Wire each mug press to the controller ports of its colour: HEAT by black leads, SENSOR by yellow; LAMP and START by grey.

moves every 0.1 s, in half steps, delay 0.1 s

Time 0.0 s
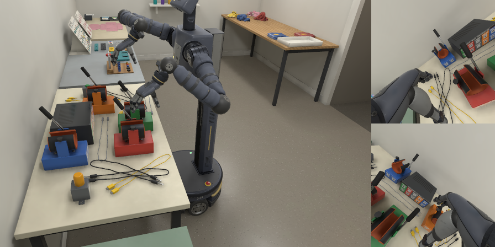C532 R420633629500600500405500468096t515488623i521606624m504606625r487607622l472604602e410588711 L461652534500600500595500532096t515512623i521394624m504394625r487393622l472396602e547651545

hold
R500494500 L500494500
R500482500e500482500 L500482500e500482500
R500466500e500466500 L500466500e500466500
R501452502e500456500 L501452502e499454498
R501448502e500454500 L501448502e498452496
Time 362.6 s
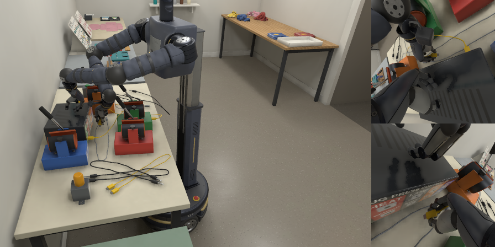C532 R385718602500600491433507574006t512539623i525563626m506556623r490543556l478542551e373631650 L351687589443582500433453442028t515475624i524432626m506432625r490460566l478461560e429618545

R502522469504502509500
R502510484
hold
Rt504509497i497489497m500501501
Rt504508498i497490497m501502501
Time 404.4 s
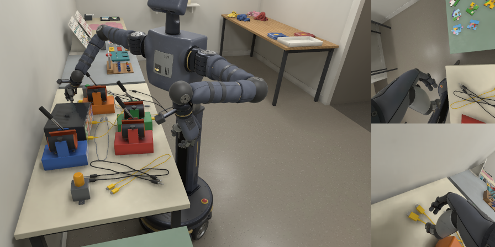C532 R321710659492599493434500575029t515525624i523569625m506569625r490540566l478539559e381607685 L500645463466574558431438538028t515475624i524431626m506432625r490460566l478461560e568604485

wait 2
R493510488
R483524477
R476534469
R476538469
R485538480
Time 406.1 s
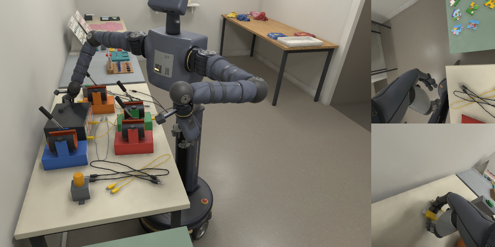C532 R317724650492599493433499574025t515530624i523570625m506570624r490540566l478539559e370613670 L500645463466574558431438538028t515475624i524431626m506432625r490460566l478461560e568604485

Rt500503500
Rm500502501
Rt500503500
hold
Rt499503500
hold
Rt500503500
hold
R500508500t500499500m500501500
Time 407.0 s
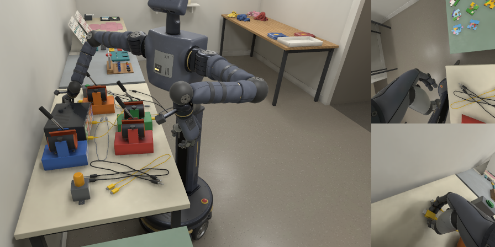C532 R317724650492599493433499574018t515537624i523570625m506570625r490540566l478539559e370613670 L500645463466574558431438538028t515475624i524431626m506432625r490460566l478461560e568604485

Rt500492500m500500501
Rt500488500
R500506500t500489500m500499501
R500506500
R500504500
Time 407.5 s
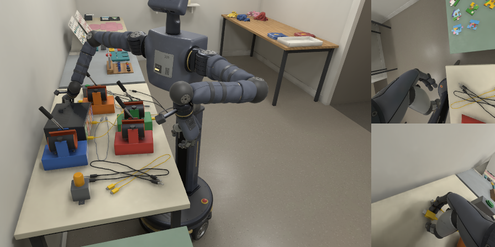C532 R317724650491599494433499574029t515526624i523570625m506569625r490540566l478539559e370613670 L500645463466574558431438538028t515475624i524431626m506432625r490460566l478461560e568604485

hold
hold
hold
R499480503t500503500i500499500m500499500
R501458508t501509498i500496499m500496499r500500498l501500499
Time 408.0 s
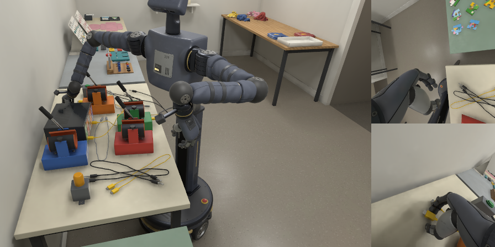C532 R317724650492599493433500574030t515524624i523570625m506568625r490540566l478539559e370613670 L500645463466574558431438538028t515475624i524431626m506432625r490460566l478461560e568604485

R508446523t501516496i499493498m500492497r500500497l501500497
R518446536t500498500i500500501m500501500r500500501l500499500
R519456538499502498500
R515474535i501503501r500500502l500500502
R508490518t500496501
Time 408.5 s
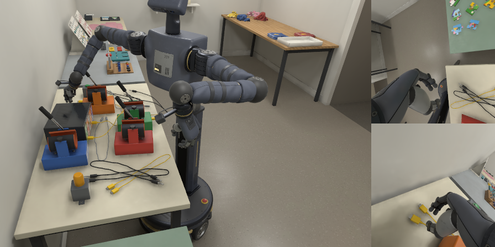C532 R320711657493599493434501575025t515528623i523568626m506567625r490540566l478539559e379607683 L500645463466574558431438538028t515475624i524431626m506432625r490460566l478461560e568604485

R502498506
R500500500
hold
hold
R493510488
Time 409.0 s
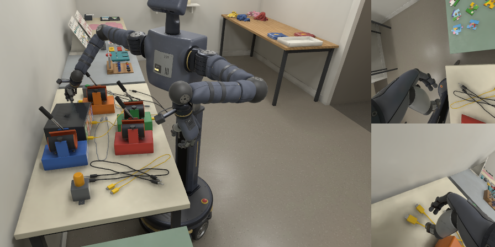C532 R321711659493599493434501575028t515525624i524568625m506568625r490540566l479539560e381607685 L500645463466574558431438538028t515475624i524431626m506432625r490460566l478461560e568604485

R484522474501498502500
R480532465
R482536464
R487534475
R494532487
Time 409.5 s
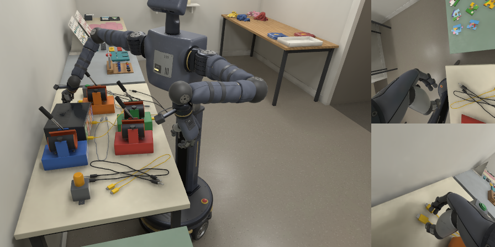C532 R317718651493599493433500574028t515525624i524568625m506568625r490540566l479539560e374609677 L499645463466574558431439538028t515475624i524431626m506432625r490460566l478461560e568604485

R499528494498498501500
R503522497
R505518496
R504514494t500504500i500496500m500497500
R503508497t500505500m500496500
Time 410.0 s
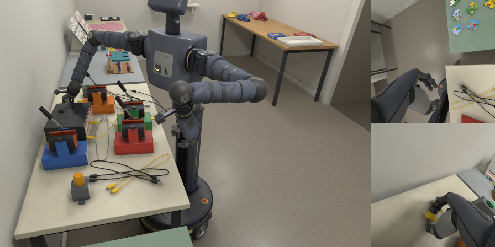C532 R317724650492599492432501574027t515525624i524568625m506568625r490540566l479539560e371612671 L500645463466574558431439538028t515475624i524431626m506432625r490460566l478461560e568604485

R503504501i500496500m500496500
R502504499500500500500t500504500i500495500m500496501
R500504500t500503500m500497501
Rt500503500i500495500m500496501
Rt500499500i499500500m500496500
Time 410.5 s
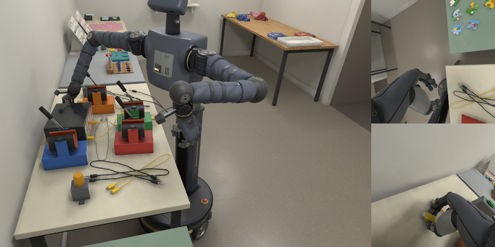C532 R317724650492599493432500574016t515531624i524561626m506562625r490540566l479539560e370613670 L500645463466574558431438538028t515475624i524431626m506432625r490460566l478461560e568604485

Rt500506498i499497499m500498499
Rt502518494i498492497m499494497r500500498l500500498
Rt503529489i498486495m499490495r500500497
Rt503530488i498485495m499488495l501500497
Rt503528488i498485494r500500497
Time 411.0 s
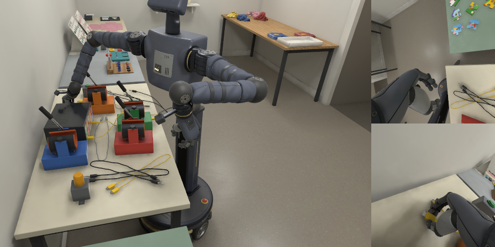C532 R317725650492599493432500574012t515533624i523560625m506561624r490540564l479539558e370613670 L500645463466574558431438538028t515475624i524431626m506432625r490460566l478461560e568604485

Rm500487495r500500497l501501497
R502500499
R504482498r500500497l500500498
R506458493500504500500m499487494l500500498
R520432485500514500500r500500497l500500498
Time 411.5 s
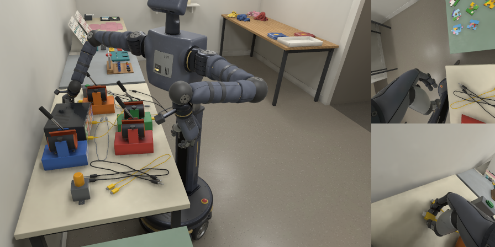C532 R318721649492599493433500574012t515534624i524560625m507561625r491540560l479540554e372611673 L499645463466574558431439538028t515475624i524431626m506432625r490460566l478461560e568604485

R538416473500522500500
R554412464500528500500r499501498l500501498
R564414457500534500500
R573420457500538500500
R580428459499538498500t504527488r500502499l500501499
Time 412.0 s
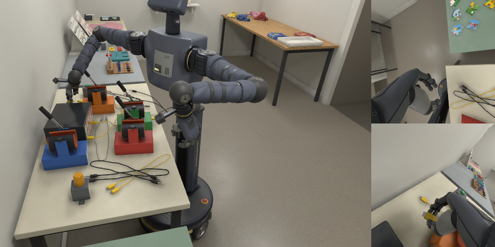C532 R330700641490599495453500588012t515534624i524560625m507561625r490540557l479541552e377608680 L500645463466574558431438538028t515475624i524431626m506432625r490460566l478461560e568604485

R591440465499536498500
R602450469501536497500
R609466475502534499500
R612480476500530500500
R612496471499524498500
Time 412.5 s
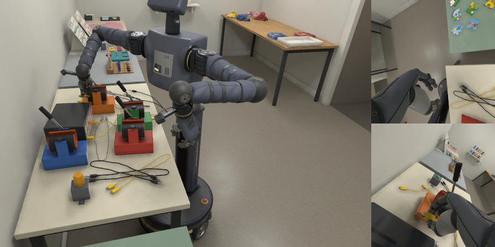C532 R359686632488599498485500599012t515534624i524560625m507561625r490542556l478542551e376607679 L500645463466574558431439538028t515475624i524431626m506432625r490460566l478461560e568604485

R607508460501520497500
R593522438501516497500e445522408
R574532420501512497500e440524382
R554538404t505527488m498485492r500501499
R543544398499502498500
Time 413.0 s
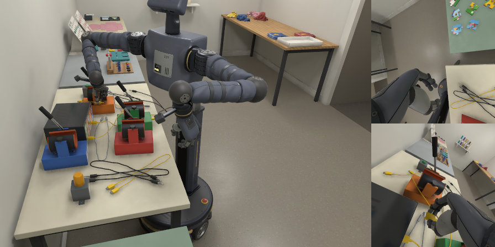C532 R381693615489599500498500600012t514534623i524560625m507562625r490542556l478542551e363613654 L499645463466574558431439538028t515475624i524431626m506432625r490460566l478461560e568604485

R537546399
R535546400497498499500
R538546401497494499500
R544546405499490498500e514540381
R550544415499488498500
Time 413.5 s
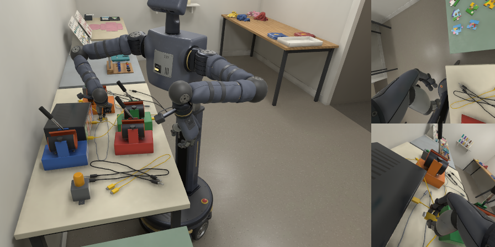C532 R390704590489599500495500600012t514534624i524560625m506561624r490543556l478542551e360623626 L499645463466574558431439538028t515475624i524431626m506432625r490460566l478461560e568604485

R554540429497486499500
R547530451497486499500
R533518470497490499500
R518508486t507527489i497485494m500485493
hold
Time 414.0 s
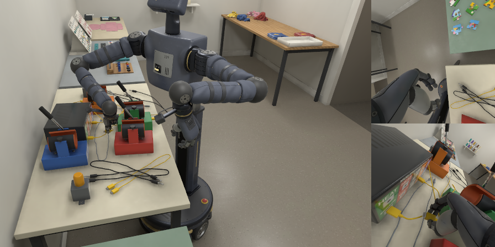C532 R402712576490599498484500599012t513534623i524560625m506562625r490543556l478542551e366632605 L500645463466574558431439538028t515475624i524431626m506432625r490460566l478461560e568604485

R499500498500500500500
hold
R500498500
hold
R500498500
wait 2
R482492503500504500500
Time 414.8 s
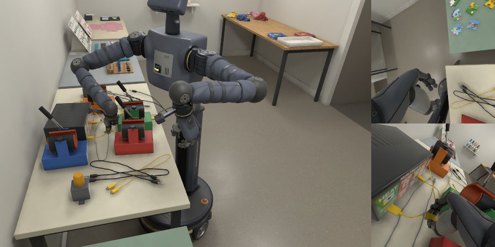C532 R402713576490599498484500599012t514534624i523560625m507562625r490543556l478542551e367632604 L500645463466574558431439538028t515475624i524431626m506432625r490460566l478461560e568604485

R464490507498506501500t508527488m498484492
R446498512499510503500
R440510517501512502500m498486494
R438522518501512502500t503528488i498484494m499489495
R443528518501512502500
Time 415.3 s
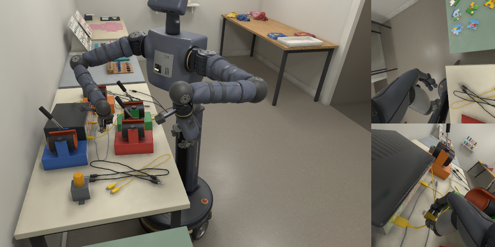C532 R392713578489599499490500600012t519533624i523561625m506558623r490543556l478542551e364630610 L500645463466574558431438538028t515475624i524431626m506432625r490460566l478461560e568604485

R451522513501508502500
R460512504498504501500t500528488
R478504501
R493500499
R499500498501500502500
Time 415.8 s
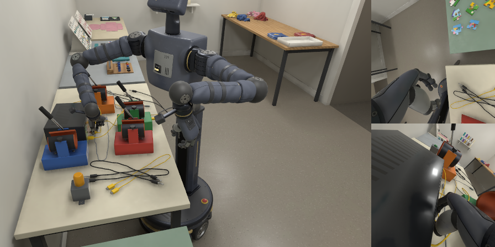C532 R380717581488599499497501600012t518533624i523561625m506559624r490543556l478542551e363629616 L500645463466574558431438538028t515475624i524431626m506432625r490460566l478461560e568604485

R500500500
R501500502500498500500
R501500502500490500500
R500500500500482500500t500528488
R500498500500480500500
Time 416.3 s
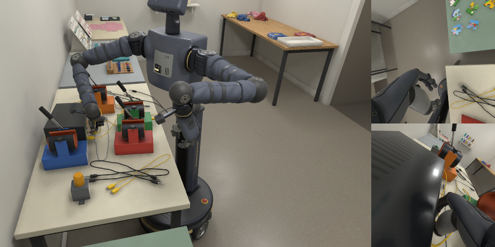C532 R380717581487599499494500600012t518533624i523561625m506559624r490543556l478542551e363629615 L500645463466574558431438538028t515475624i524431626m506432625r490460566l478461560e568604485

R499498503500480500500
R499500503500488500500
R496500500500496500500
R491500500
R488500498t500528488m500489495
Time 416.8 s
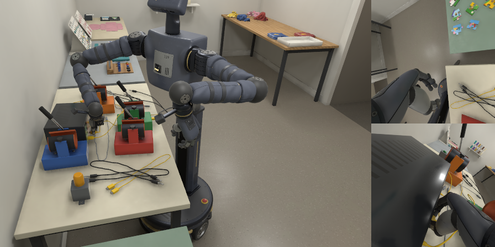C532 R380717581488599497480500598012t516533624i523561625m506560624r490543556l478542551e363628615 L500645463466574558431438538028t515475624i524431626m506432625r490460566l478461560e568604485

R485500496
R482500493
R479502492
R481502491t506526489m498486494
R483500490
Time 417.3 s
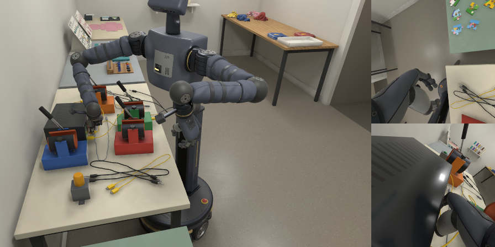C532 R378717580488599498480500598011t510534623i523560625m507562625r490543556l478542551e363628615 L500645463466574558431438538028t515475624i524431626m506432625r490460566l478461560e568604485

R482500488t510526490m499485493
R477500486
R474500485t511526490
Rt508527488i499485494m498486494
hold
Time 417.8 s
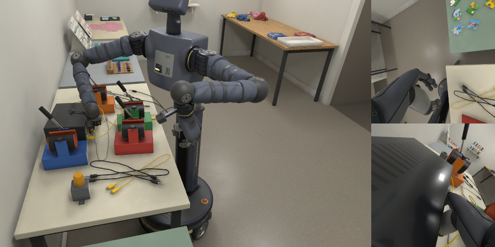C532 R377717580489599498481500598012t510534623i522560625m507562625r490543556l478542551e363628615 L501645463465574558431438538028t515475624i524431626m506432625r490460566l478461560e568604485

R483500490
R491500495
R491500495
hold
hold
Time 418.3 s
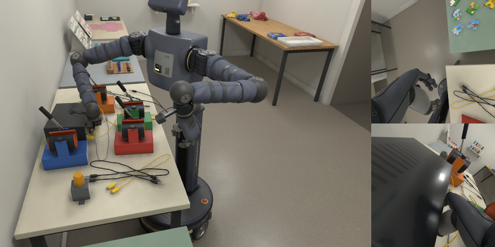C532 R377717580488599498481500598012t511534623i523561625m505562625r490543556l478542551e363628615 L500645463466574558431438538028t515475624i524431626m506432625r490460566l478461560e568604485

R495500498
R498500501
hold
hold
hold
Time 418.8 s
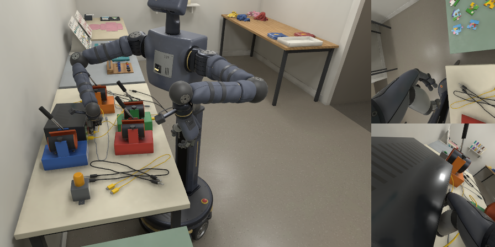C532 R377717580488599497481500598012t511534623i524560625m505561625r490543556l478542551e363628616 L500645463466574558431438538028t515475624i524431626m506432625r490460566l478461560e568604485

R500500500500500500500
hold
hold
hold
R500500500500500500500
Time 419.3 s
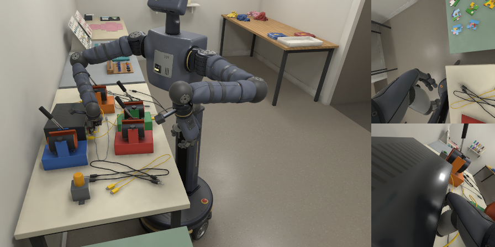C532 R377717580487599497481500598012t512534623i524560625m505561625r490543556l478542551e363628616 L500645463466574558431438538028t515475624i524431626m506432625r490460566l478461560e568604485

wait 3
Rt505527489i497486495m500488494
R497500499t502513496i499493498m500494498
R496500500t500499500i501500500m499500500
Rt501498500i501501500m499501500
R497500499t501498500i500503500m500503500
R499500498t500497500i500504500m500504500
R502500499t501495500i500506500m501505500r500498502l500499502
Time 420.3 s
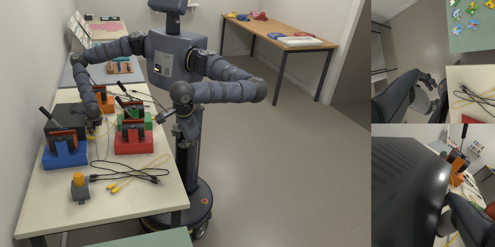C532 R377717580487599497481500598016t512531624i524562625m505563625r490543556l478542551e363628616 L500645463466574558431438538028t515475624i524431626m506432625r490460566l478461560e568604485

R512500502500506500500t502495500i500507500m501503500r500499503l500499503
R521500504500514500500t503497501i500506500r500498507l501498506
R533502505501522497500i500502500l500499504
R537504506501528497500t502504500i500496500m500496500r500499507l501499506
R530502504501530497500t501506500m500495500
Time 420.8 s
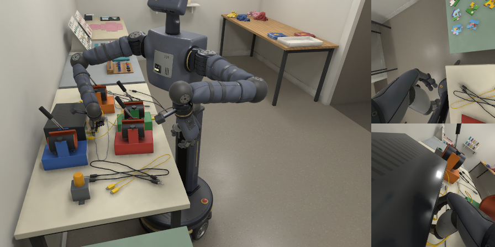C532 R382718581488599499491500600028t514526624i524570625m506567625r490541562l479540556e363630615 L500645463466574558431438538028t515475624i524431626m506432625r490460566l478461560e568604485

R520502502501530497500i500495500
R509500500499520498500t500504500i500495500m500496500
Rt500503500i500495500m500495500
R498500501t500504500i500495500
R496500500t500504500i500495500m500495500
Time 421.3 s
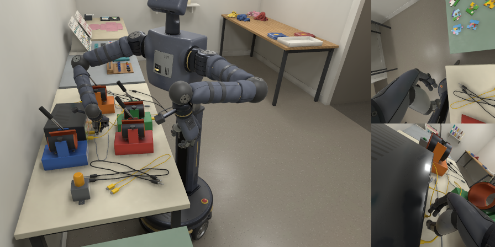C532 R386718581489599501511500599014t515532624i524562625m506560625r490540566l479539560e364632615 L500645463466574558431438538028t515475624i524431626m506432625r490460566l478461560e568604485

Rt500504500i500495500m500495500
R496500500t500504500i500495500m500495500
R493500499t500504500i500495500m500495500
R490500498t500504500i500494500m500495500
R488500498t500499500m500494500
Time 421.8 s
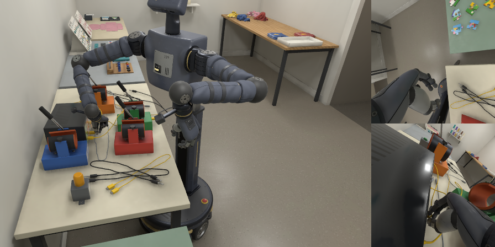C532 R385718581489599501511500599001t515538624i524555626m506554626r490540566l479539560e364632616 L500645463466574558431438538028t515475624i524431626m506432625r490460566l478461560e568604485

R484500498i500499499m500493499
R481500497t502511497i498493498m499494497r500500499l500500499
R478500494t504520493i497490496m499491494r500500497l500500497
R478500494t505526490i497486495m498488492
R475500493i497486494r500500497
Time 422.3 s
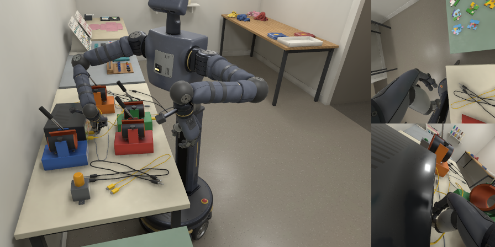C532 R384718581490600501511500599000t512539624i523553626m506551626r490540565l479539559e364631616 L500645463466574558431438538028t515475624i524431626m506432625r490460566l478461560e568604485

R474502496r500500497l501501498
R474502496m503493496l501501498
R481502497r500500497l501501498
R488502497r500500497l500500498
R488502497
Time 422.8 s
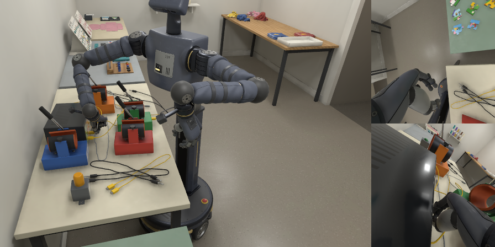C532 R384718581490600501511500599000t514540624i524553626m508548625r491540560l479540555e364631616 L501645463465574558431438538028t515475624i524431626m506432625r490460566l478461560e568604485

R486502497t504523490r499501497l500500498
hold
hold
R495502498t504520492i496488495m497493496
R502502499t502506497i499499498m498502498r500500503l500500502
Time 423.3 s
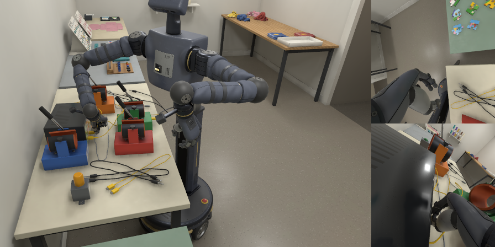C532 R384718581490599501511500599000t514540624i525553626m508548625r490541557l479541552e364631616 L500645463466574558431438538028t515475624i524431626m506432625r490460566l478461560e568604485

R504502500t502491500i500510499m500514500r500502505l500499504
Rt501485500i501513499m500520501r500499507l501498504
Rt501483501i501514499m500517502r500499505l501498503
R503498501t500490501i499508500m500511501r500498503l501499503
Rt500497500i499503500m500503500r500500502l500500502
